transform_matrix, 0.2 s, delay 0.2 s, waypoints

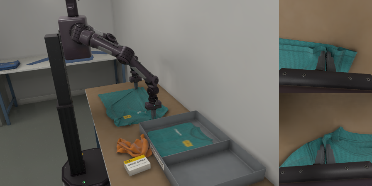R 500 -306 815, -1 0 -100, -100 -2 1, 4. L 537 272 815, 0 0 -100, 100 3 0, 2. Base. Camera 14 -1662 1645, 25 88 -40, 95 -30 -5
right matrix: 0.024 -1.000 -0.007 0.500 -1.000 -0.024 -0.004 -0.306 0.004 0.007 -1.000 0.815; gripper: 0.004
left matrix: -0.030 1.000 -0.001 0.537 1.000 0.030 -0.003 0.272 -0.003 -0.001 -1.000 0.815; gripper: 0.002
base: 0.000 0.000 0.000

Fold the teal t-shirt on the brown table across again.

right matrix: 0.021 -1.000 -0.002 0.500 -1.000 -0.021 -0.006 -0.306 0.006 0.002 -1.000 0.813; gripper: 0.002
left matrix: -0.025 1.000 -0.002 0.557 1.000 0.025 0.000 0.273 0.000 -0.002 -1.000 0.813; gripper: 0.038
